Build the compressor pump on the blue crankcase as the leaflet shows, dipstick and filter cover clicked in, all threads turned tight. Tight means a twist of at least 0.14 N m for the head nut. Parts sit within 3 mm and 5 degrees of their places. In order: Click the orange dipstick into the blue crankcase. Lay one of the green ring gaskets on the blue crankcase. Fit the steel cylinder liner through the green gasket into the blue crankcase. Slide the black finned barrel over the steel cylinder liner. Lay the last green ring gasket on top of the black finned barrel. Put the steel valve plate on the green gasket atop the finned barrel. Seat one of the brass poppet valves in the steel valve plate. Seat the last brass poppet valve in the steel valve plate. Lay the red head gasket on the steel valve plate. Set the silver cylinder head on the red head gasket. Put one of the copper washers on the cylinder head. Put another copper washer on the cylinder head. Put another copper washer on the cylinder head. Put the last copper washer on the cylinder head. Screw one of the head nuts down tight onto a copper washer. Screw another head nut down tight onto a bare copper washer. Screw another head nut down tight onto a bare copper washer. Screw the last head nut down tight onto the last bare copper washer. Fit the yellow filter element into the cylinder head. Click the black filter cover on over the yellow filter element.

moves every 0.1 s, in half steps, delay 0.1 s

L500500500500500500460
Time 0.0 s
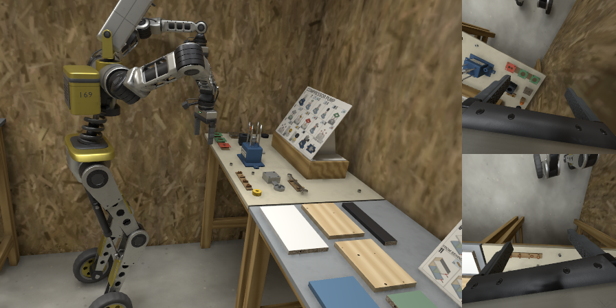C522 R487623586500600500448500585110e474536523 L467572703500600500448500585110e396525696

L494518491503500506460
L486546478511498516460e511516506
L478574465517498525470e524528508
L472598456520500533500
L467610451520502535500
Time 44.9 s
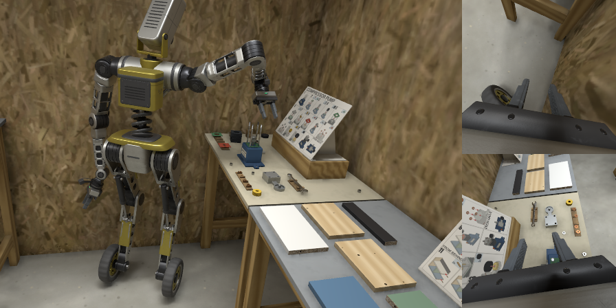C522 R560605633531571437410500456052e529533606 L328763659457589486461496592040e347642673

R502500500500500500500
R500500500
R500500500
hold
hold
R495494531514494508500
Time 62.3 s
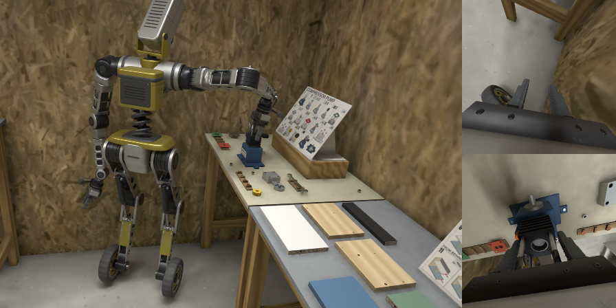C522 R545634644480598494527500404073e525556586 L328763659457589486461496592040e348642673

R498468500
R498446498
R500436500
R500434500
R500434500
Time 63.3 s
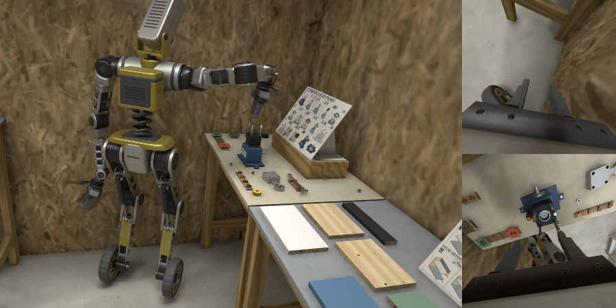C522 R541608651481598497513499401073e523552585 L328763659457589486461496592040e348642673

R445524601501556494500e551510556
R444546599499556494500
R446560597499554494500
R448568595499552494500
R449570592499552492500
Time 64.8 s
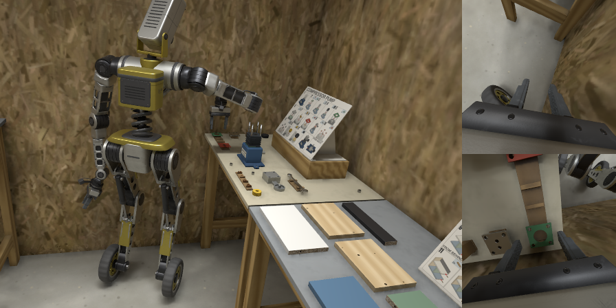C522 R500654723500600500404500470073e540596661 L328763659457589486461496592040e348642673

R499504504500502500500
hold
hold
R500520500
R500538500
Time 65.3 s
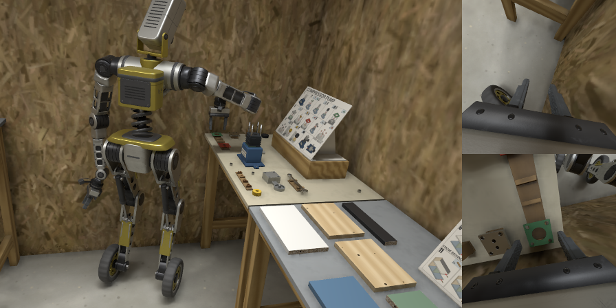C522 R499655725500600500404500473073e538598664 L328763659457589486461496592040e348642672

R500536500
R500526500
R500514500
hold
hold
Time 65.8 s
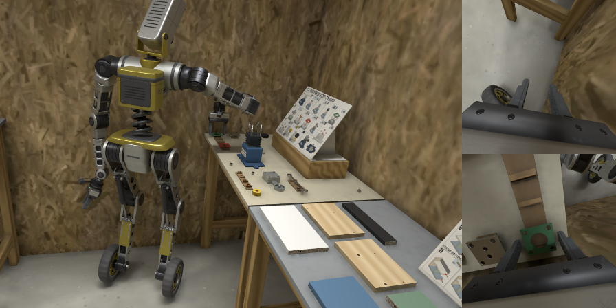C522 R499662725500600500404500473073e537600663 L328763659457589486461496592040e348642672

R500500500500500500460
R500500500500500500460
R500500500500500500460
R500498500500500500490
R500496500500500500490
R500476500500500500490
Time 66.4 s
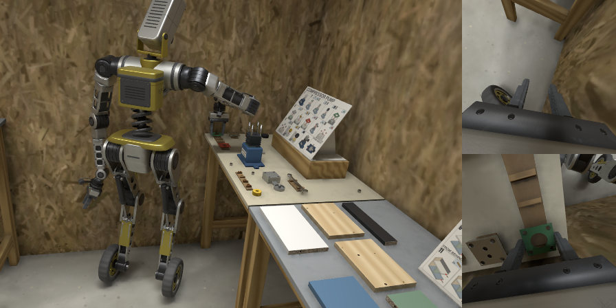C522 R499662725500600500404500473059e537600663 L328763659457589486461496592040e348642672

R503456495500496500500
R516450475500486500500
R527452448500472500500
R538446428500460500500
R546440417498454500500
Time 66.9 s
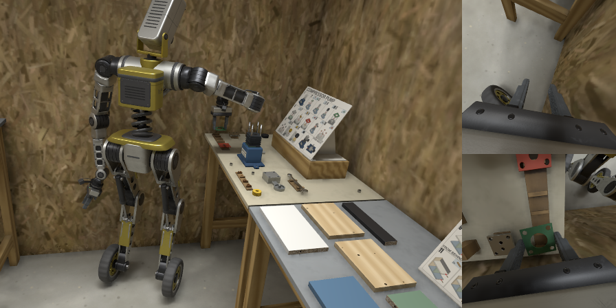C522 R504650717500600501409501458059e541594658 L328763659457589486461496592040e348642672

R547436412498452500500
R547436412498452500500
R548434414498452500500
R548432414498452500500
R546432415500452500500
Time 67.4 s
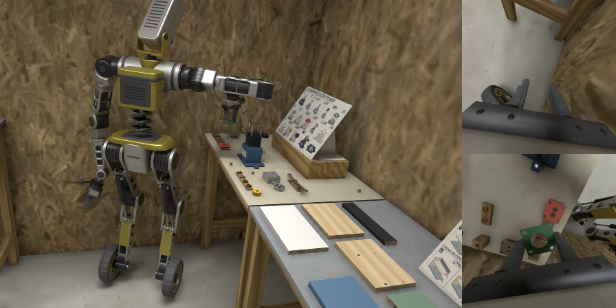C522 R517632693500600500437500422059e548574631 L328763659457589486461496592040e348642672

R546430415500452500500e459422383
R548432414498452500500
R548436414498452500500
R551448408498448500500
R554464403500446500500
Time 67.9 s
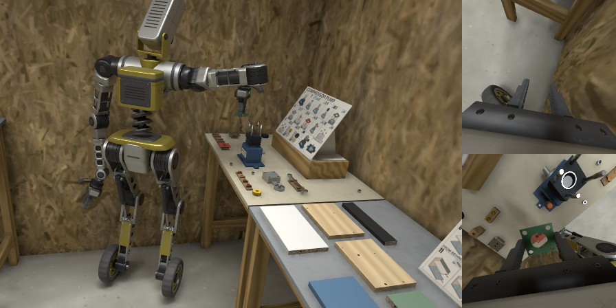C522 R530614669500600500479500402059e535553599 L328763659457589486462496592040e348642673

R554488403500446500500e423498418
R551510408498448500500e436512436
R538520428498458500500
R526520453500472498500
R514512477500486498500
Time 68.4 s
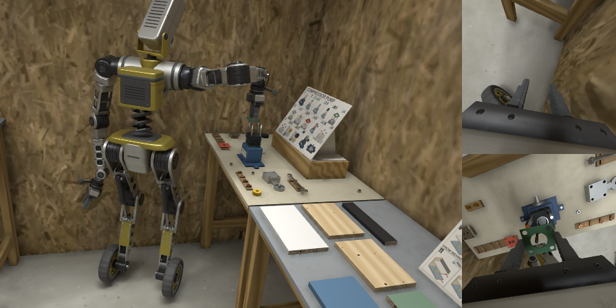C522 R542614645499600501523501403059e516552579 L328763659457589486461496592040e348642672

hold
hold
hold
hold
hold
R507504503
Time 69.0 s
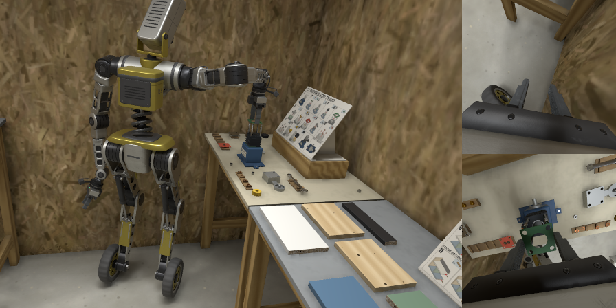C522 R543614643500600500527500404059e514553578 L328763659457589486461496592040e348642672

R513508504
R511512502
R504516501
R500524500
R500532500
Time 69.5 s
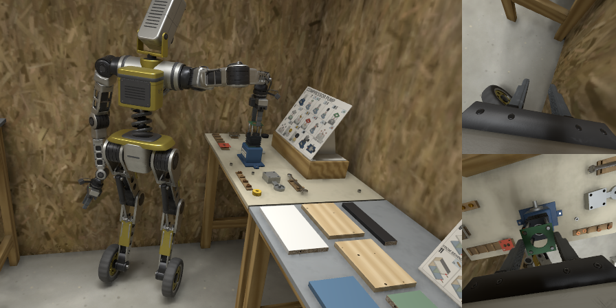C522 R545618644500600500527500404059e515553579 L328763659457589486461496592040e348642672

R500540500
R500546500
R500542500
R500532500
R500516500
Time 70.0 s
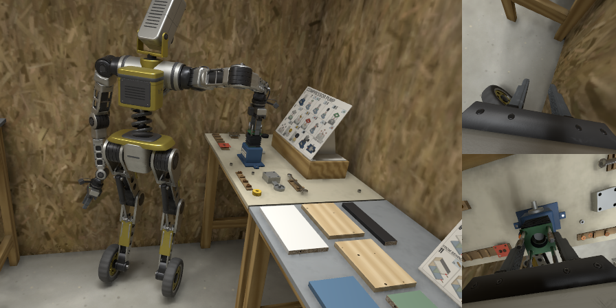C522 R545629644500600500527500404059e517554580 L328763659457589486461496592040e348642672

R500504500
hold
hold
R500502500500500500517
hold
hold
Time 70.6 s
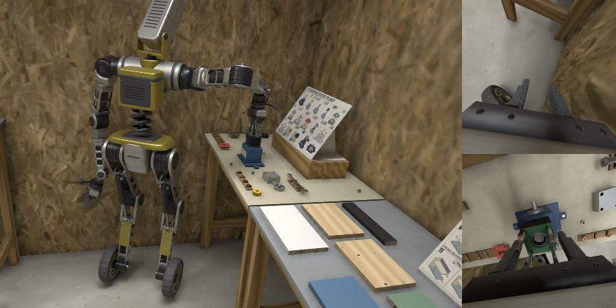C522 R545630644500600500527500404076e518554580 L328763659457589486461496592040e348642672

hold
R500484500e495504495
R500460500e491502494
R500442500
R500434500
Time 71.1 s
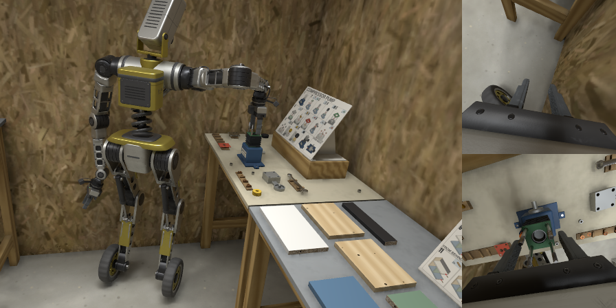C522 R545624644500600500527500404076e517555579 L328763659457589486461496592040e348642673

R499436504500502500500
R496444513500506500500
R492456536500518500500
R484468570500536500500
R479490597498550502500
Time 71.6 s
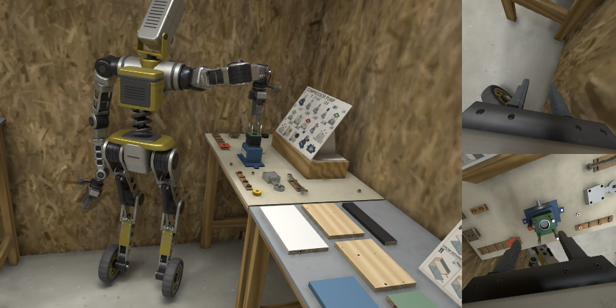C522 R544609650501600501516500401076e517551581 L328763659457589486461496592040e348642673

R475518610500556502500
R473542612500558500500e582526597
R474556608500558500500e575544604
R476564606502556500500e564556607
R476568604502554500500
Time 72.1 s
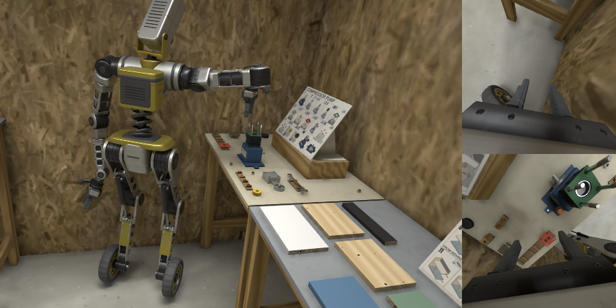C522 R537618680500600499464499407076e539555605 L328763659457589486462496592040e347642673

R475570602502554500500
R477570601500554498500
R477570601500552498500
R477570601502552500500
R477568600502552500500
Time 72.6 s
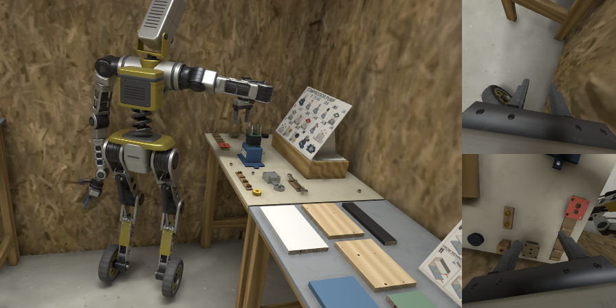C522 R530637708499600499423499436076e548577636 L328763659457589486461496592040e348642672

R479568597502552498500
R482558584502544498500
R489542563502532498500
R494524538502520498500
R500510514
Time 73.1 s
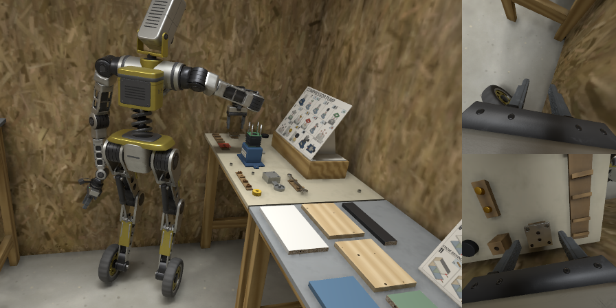C522 R525652730500600500404500471076e541594659 L328763659457589486461496592040e348642672

R503502504500502500500
hold
hold
R500522500
R500542502502500500500
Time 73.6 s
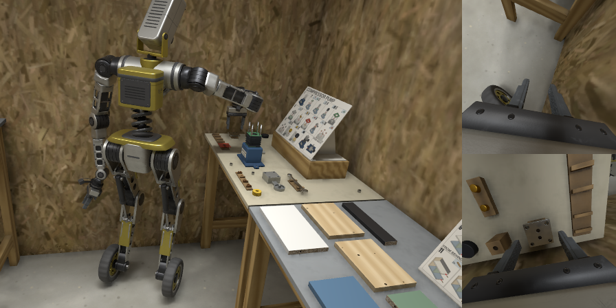C522 R525654732500600500404500473076e540595661 L328763659457589486461496592040e348642672

R500542502
R500528500
R500514500
hold
R500500500
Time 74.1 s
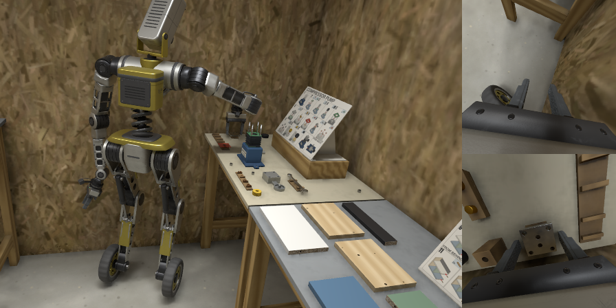C522 R525662732500600500404500473076e539598661 L328763659457589486461496592040e348642672

hold
R500500500500500500460
R500500500500500500460
R500500500500500500460
R500500500500500500490
R500496500500500500490
R500476500500500500490
R503452493
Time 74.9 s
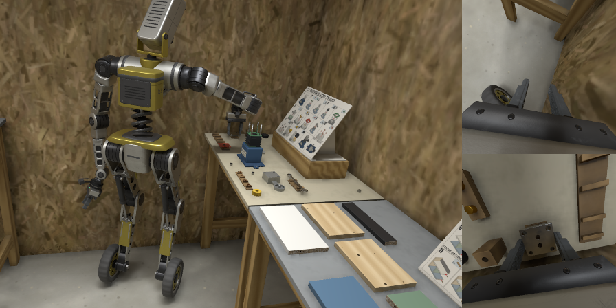C522 R525662732500600500404500473060e539598661 L328763659457589486461496592040e348642672

R508442466e525464467
R515440434
R521434411
R523430400
R524426396
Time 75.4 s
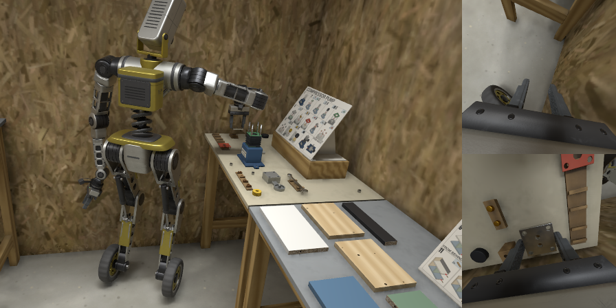C522 R528646719500600501404500473060e545588648 L328763659457589486462496592040e347642673

R524424396
R523422399
R523422399
R523422399
R524424396e447422394
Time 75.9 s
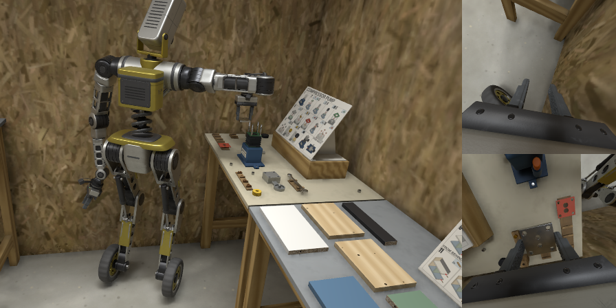C522 R534626691500600501404500473060e545564619 L328763659457589486462496592040e347642673

R526432394e434440392
R527446390e423452396
R526472384e414466402
R527498386
R521514411
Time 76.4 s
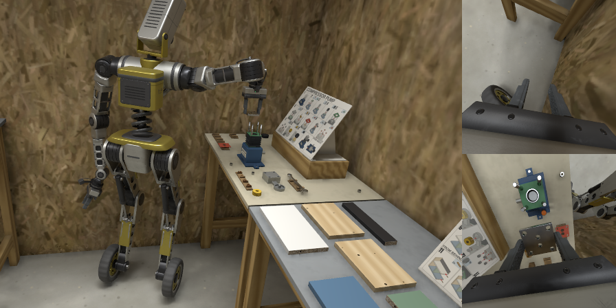C522 R541610661500600501404500473060e526548590 L328763659457589486461496592040e348642673

R514520441
R507512470
R503502491
hold
hold
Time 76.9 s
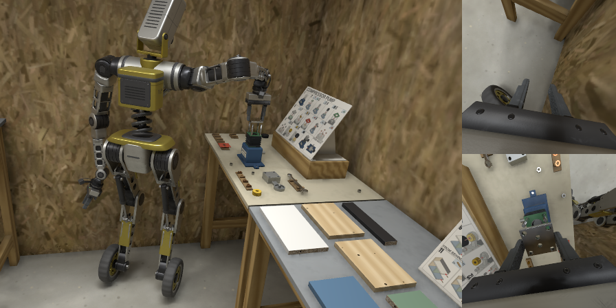C522 R544614646500600500404500473060e515547581 L328763659457589486461496592040e348642673

R505500491
R507504484
R506510489
R501516496
R500522500
